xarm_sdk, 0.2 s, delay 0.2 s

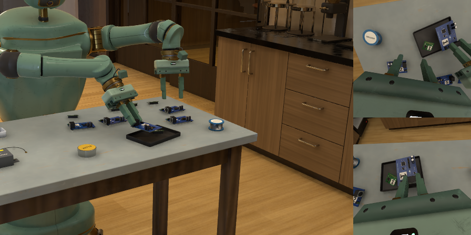R 720 68 59, 69 20 -70, 28 -96 0, 20. L 705 225 118, 22 -8 -97, -37 -93 -1, 48. Camera 2088 -771 594, -77 56 -31, 58 81 3
right.set_servo_cartesian([719.8, 68.0, 59.5, 179.8, -45.5, 16.2])
right.set_gripper_position(152)
left.set_servo_cartesian([705.1, 225.1, 118.2, -179.6, -13.3, -21.8])
left.set_gripper_position(369)

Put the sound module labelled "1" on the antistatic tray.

right.set_servo_cartesian([722.4, 67.5, 33.7, 180.0, -45.8, 14.7])
right.set_gripper_position(71)
left.set_servo_cartesian([705.1, 224.7, 118.2, -179.6, -13.4, -21.8])
